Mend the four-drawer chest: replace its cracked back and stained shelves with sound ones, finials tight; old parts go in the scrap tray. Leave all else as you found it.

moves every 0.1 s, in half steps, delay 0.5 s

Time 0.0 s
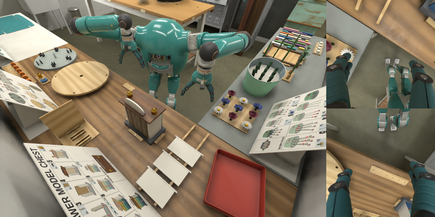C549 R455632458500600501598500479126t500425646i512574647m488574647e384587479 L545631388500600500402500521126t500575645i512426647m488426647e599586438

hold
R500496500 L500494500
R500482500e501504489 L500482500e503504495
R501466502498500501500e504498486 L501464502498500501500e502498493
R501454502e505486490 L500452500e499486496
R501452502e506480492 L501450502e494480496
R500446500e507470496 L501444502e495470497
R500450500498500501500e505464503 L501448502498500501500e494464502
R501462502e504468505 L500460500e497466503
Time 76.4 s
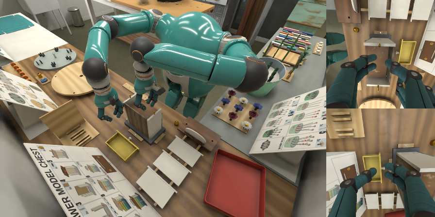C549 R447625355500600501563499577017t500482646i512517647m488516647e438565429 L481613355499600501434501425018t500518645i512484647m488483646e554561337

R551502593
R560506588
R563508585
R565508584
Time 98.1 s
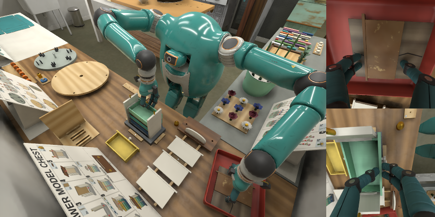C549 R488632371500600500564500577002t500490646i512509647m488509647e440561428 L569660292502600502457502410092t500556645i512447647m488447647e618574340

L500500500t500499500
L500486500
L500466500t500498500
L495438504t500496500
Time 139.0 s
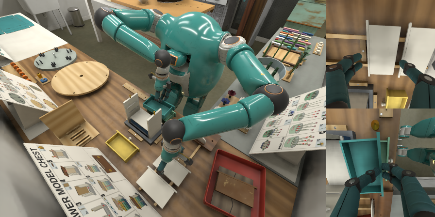C549 R502641389500600501559499580001t500491645i512509647m488509646e442560427 L509652311500600500435500424085t500551645i512450647m488450647e581579330

R481502479 L497526499503500497500
R483502480 L499526498503500497500
R486500490 L500524500501500497500
R490500495498504501500 L500518500t500497500i500504500m500504500
R496502493498510501500 L500510500t500496500m500505500
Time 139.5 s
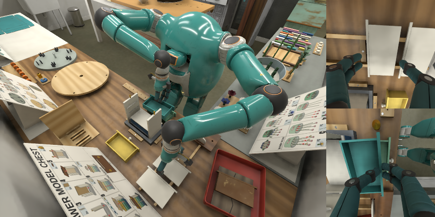C549 R500641387500600502560498580001t500491645i512509647m488509646e441561427 L509654311501600501435501424085t500551645i512450647m488450647e580580330

R498502488500512500500 Li500505500
R499500490 Lt500497500i500505500m500505500
Lt500502500i500505500m500505500
Lt500501501i500501500m500501500
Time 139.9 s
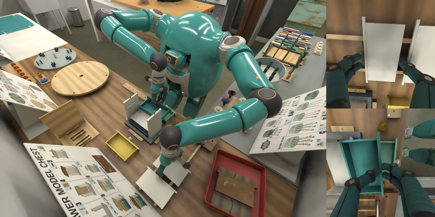C549 R497641385500600502562499579001t500491645i512509647m488509646e441561428 L509659311502600502435503424082t500550645i512451647m488451647e578583330

Lt500495501i500502500m500502500
Lt500489500i500504500m500504500
Lt500487500i500507500m500507500
Lt500490499i500508499m500508499
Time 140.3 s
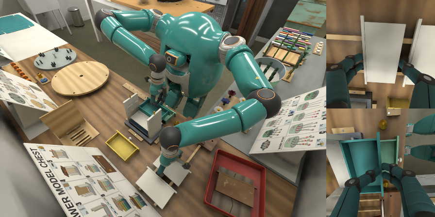C549 R497642383500600502565499576001t500491645i512509647m488509646e441562427 L509659311502600502435503424077t500549645i512455647m488455647e578583330

Lt500488499i500511499m500511499
hold
Lm500510499
R499500498
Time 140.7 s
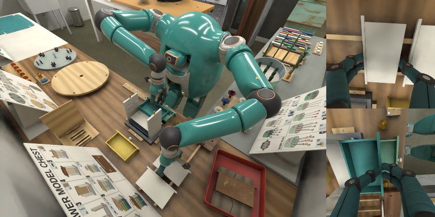C549 R497642383500600502565499576001t500491645i512509647m488509646e441562427 L509659311502600502435503424075t500547646i512455647m488455647e578583330

R492500488500502500500
R482500476
R473500467
R468500460
R469500462
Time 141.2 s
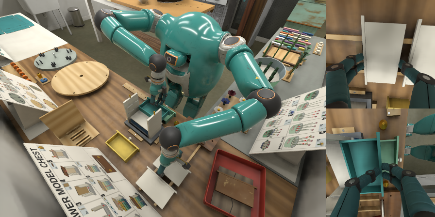C549 R497642383500600502565499576001t500491645i512509647m488509646e441562427 L509659311502600502435503424074t500547646i512456647m488456646e578583330

R475500468
R480500477m500489495
R487500485
R493500492
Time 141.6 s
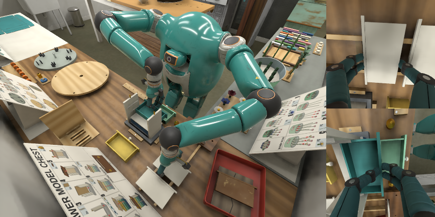C549 R492642377500600502566498575001t500491645i512509647m488509646e441564427 L509659311502600502435503424074t500547646i512456647m488456646e578583330

R499500496499500503500
R500500500
hold
Rt500511495i500491496m500491496 L500498500
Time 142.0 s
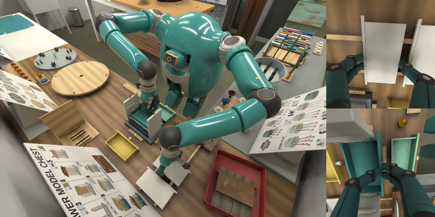C549 R487642371500600502566498575001t500491645i512509647m488509646e441565426 L509659311502600502435503424074t500547646i512456647m488456646e578583330

Rt500504499i500497499m500497499 L500482500
Rt500499500i500501500m500501500 L500462500
Rt500498500i500502500m500502500 L501434502
R500498500t500497500i500503500m500503500 L504416511
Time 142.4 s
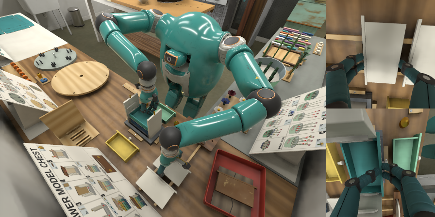C549 R487642371499600502566499575001t500491645i512509647m488509646e441565426 L509659311502600502435503424074t500547646i512456647m488456646e578583330

R500484500t500496500i500504500m500504500 L520424536
R503468503t500494500i500505500m500505500 L539446563498500501500
R512460519m500503500 L551466582
R524462541m500502500 L556480591
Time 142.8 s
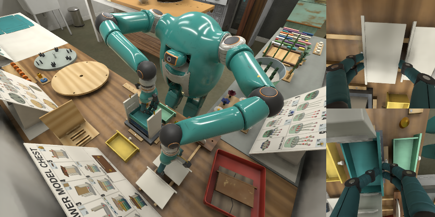C549 R487642371499600502566499575004t500490645i512511647m488511647e441565426 L509651311502600502435503424074t500547646i512456647m488456646e579579330

R531476566 L557488593500500500500
R532488586t500499500e482470529 L555488594499500503500e556474518
R501498594e464476545 L543490595
R467504593501500497500e447482563 L529490596
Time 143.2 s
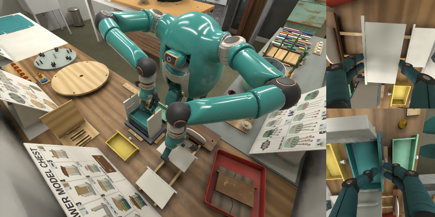C549 R489635374499600501566500575015t500484645i512516647m488516647e441561427 L518638325501600500435501424074t500547646i512456647m488456646e590572331

R442508588e438494574 L508496584
R432508583502500499500 L493498565
R434506576 L488498542
R441506571 L489500531
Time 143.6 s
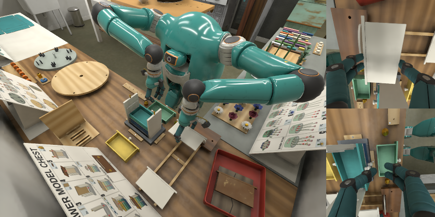C549 R492633392499600501566500575017t500483645i512516647m488516647e437555434 L529635346500600499435499424074t500547646i512456647m488456646e602567335

R454506554 L481502540
R471504534 L468500557
R485502518 L449500569
L431498574502500499500e384500493
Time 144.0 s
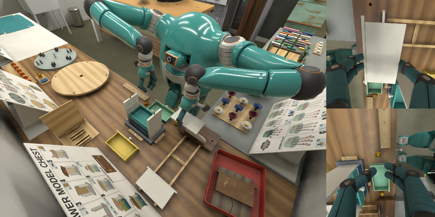C549 R480634407500600501566499575017t500482645i512516647m488516647e424555451 L528635357500600500435500424074t500547646i512456646m488456646e599567334

L422498571504500499500
L417498569503500497500
L416500554503496497500
L419502534502494499500
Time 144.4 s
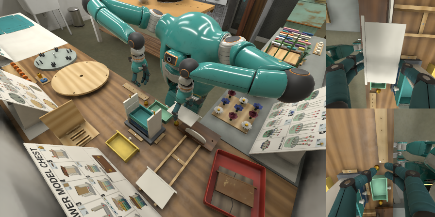C549 R473635416500600502566499575017t500482645i512516647m488516647e419555462 L520635371501600500435500424074t500547646i512456647m488456646e586568331

L437502512501492502500
L459502496501492502500
L480502492501494502500
hold
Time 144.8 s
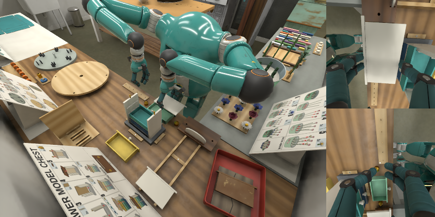C549 R473635416499600502566499575017t500482645i512516647m488516647e419555462 L505635383503600502436503423074t500547646i512456647m488456646e560569333

hold
hold
L493500492499500498500
L486500483
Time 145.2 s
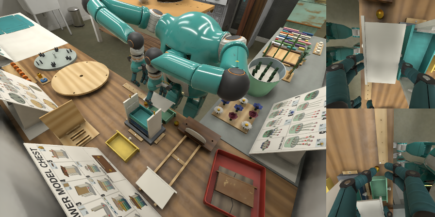C549 R473635416499600502566499575017t500482645i512516647m488516647e419555462 L495635384502600502440503420074t500547646i512456647m488456646e551570336

L483500480
L484500482
L486500488
L487500494500504500500
L489502491500508500500
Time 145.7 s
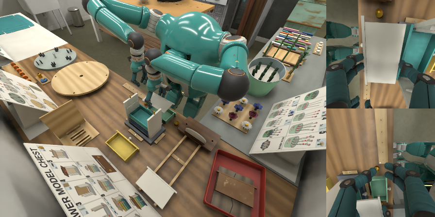C549 R473635416499600502566499575017t500482645i512516647m488516647e419555462 L494635383503600502440503420074t500547646i512456647m488456646e551570336

L491502484500512500500
L486502475
L480502469
L472504465
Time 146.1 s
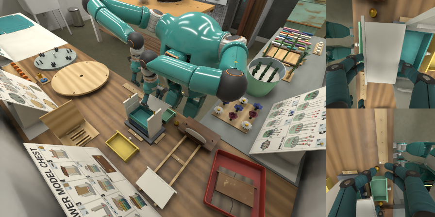C549 R473635416499600502566499575017t500482645i512516647m488516647e419555462 L490635380503600502440503420074t500547646i512456647m488456646e550571336

L468506460
L471510463
L479514473
L486514483
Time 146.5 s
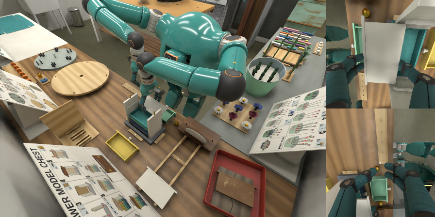C549 R473635416499600502566499575017t500482645i512516647m488516647e419555462 L487636375503600502436504424074t500547646i512456647m488456646e550572336

L493514492
L497508497
hold
hold
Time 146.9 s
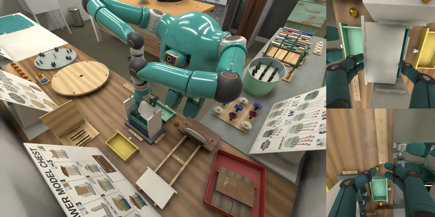C549 R473635416499600502566499575017t500482645i512516647m488516647e419555462 L481638367503600502436504424074t500547646i512456646m488456646e548574337

L500500500
R501500497 Lt500491499i500507500m500507500
R512504492 Lt500497500i500502500m500502500
R524508484 Lt500501500i500499500m500499500
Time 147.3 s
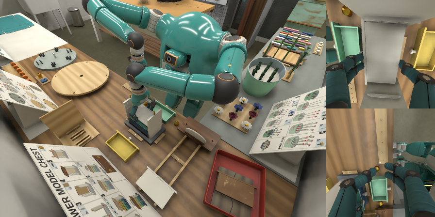C549 R473635416499600502566499575017t500482645i512516647m488516647e419555462 L480640366503600502436504424074t500547646i512456646m488456646e547575337

R544512473 Lt500502500i500498500m500498500
R560516464497498499500 L500498500t500503500i500497500m500497500
R572520456e545506418 L500484500t500504500i500496500m500496500
R577522452 L500466500t500505500i500494500m500494500
R579524452 L500448500t500502500
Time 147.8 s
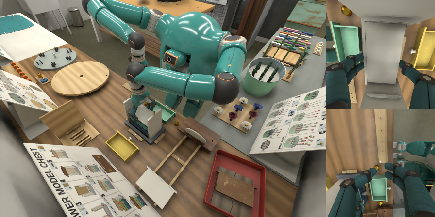C549 R475636414499600502566499575017t500482645i512516647m488516647e420556459 L479640366503600502436503424076t500549645i512455647m488455646e547575337

R577528452499498498500 L499434498499500503500
R566534458 L500414494497502503500e510448505
R554540464 L503406484497502503500
R534536476 L513428454499500503500
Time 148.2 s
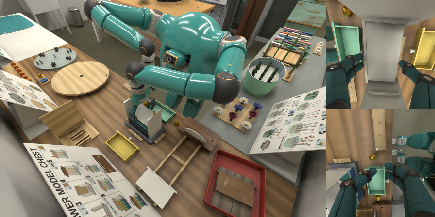C549 R489640405500600501565499576017t500482645i512516647m488516647e429557442 L479636366503600502436503424085t500553645i512451647m488451647e547573337

R519528486 L520456424
R508514491 L526482405
L528494399
L528500397
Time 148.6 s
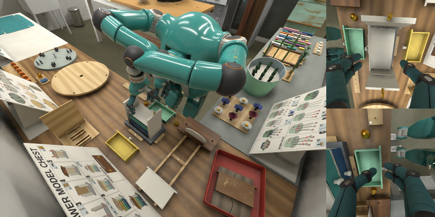C549 R504647396500600501564499576017t500482645i512516647m488516647e441563427 L480619364501600500435501424088t500553645i512449647m488449646e549564338

L528504397
L527516399
L523528400t500498500i500502500m500502500
L518542404
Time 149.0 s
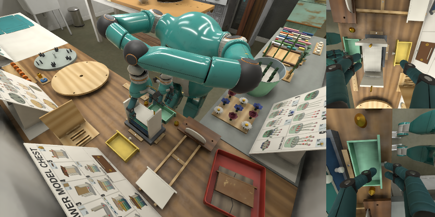C549 R506651394500600501564499576017t500482645i512516647m488516647e443566424 L484613346500600501435501424088t500553645i512448647m488449646e558563335

L514554412
L511562417
L511566417
L510568419
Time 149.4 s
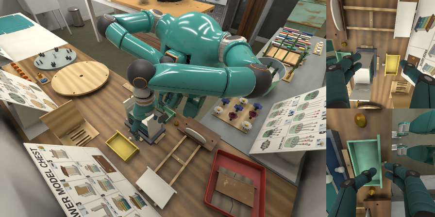C549 R506651394500600501564499576017t500482645i512516647m488516647e443566424 L490616324500600501435501424087t500553645i512449647m488449646e564566333

L508572426
L504580448
L504584472
L501568489
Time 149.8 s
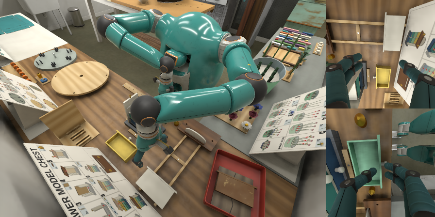C549 R506651394500600501564499576017t500482645i512516647m488516647e443566424 L492629305500600501435501424084t500551645i512450647m488450646e562573332

L499544498
L500520500
hold
hold
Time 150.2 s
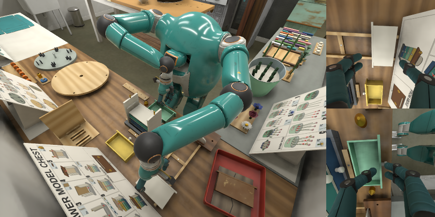C549 R506651394500600501564499576017t500482645i512516647m488516647e443566424 L493646293500600501435501424084t500551645i512450647m488450646e557582333

hold
R500514500498500501500 L497514499502498499500
R500528500 L495530497505498496500
R500534500 L496536499
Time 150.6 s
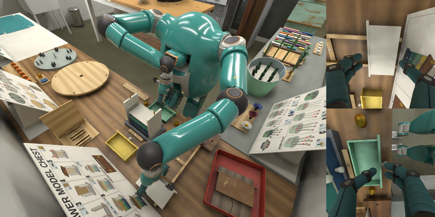C549 R506651394500600501564499576017t500482645i512516647m488516647e443566424 L494652293500600500435500424084t500551645i512450647m488450646e556586333

R500528500 L497530499
R500516500 L502518499
hold
hold
Lt500497500i500504500m500504500
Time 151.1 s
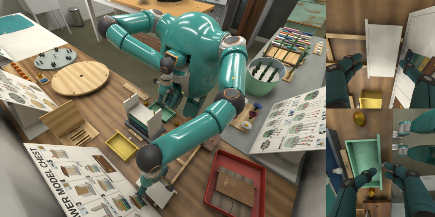C549 R506655394500600500564500577017t500482645i512516647m488516647e443569423 L493656292502600502436503423084t500551645i512450647m488450646e552589334

R500500500 Lt500496500i500505500m500505500
Li500505500m500505500
Lt500497500i500505500m500505500
Lt500502500i500505500m500505500
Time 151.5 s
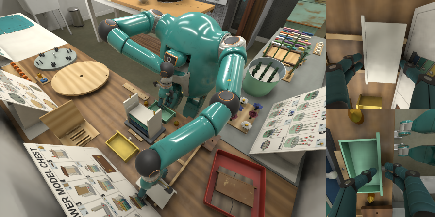C549 R506657394500600500564500576017t500482645i512516647m488516646e443570423 L493659292502600502436503423084t500551645i512450647m488450646e552590334

Lt500499500i500502500m500502500
Lt500493500i500504500m500504500
Lt500487500i500506500m500506500
Lm500507500
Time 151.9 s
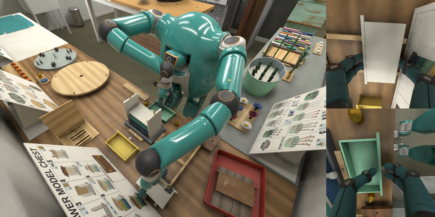C549 R506657394500600500564500576017t500482645i512516647m488516646e443570423 L493659292502600502436503423077t500549645i512455647m488455646e552590334

Lt500487499i500509499m500510499
Li500510499
hold
hold
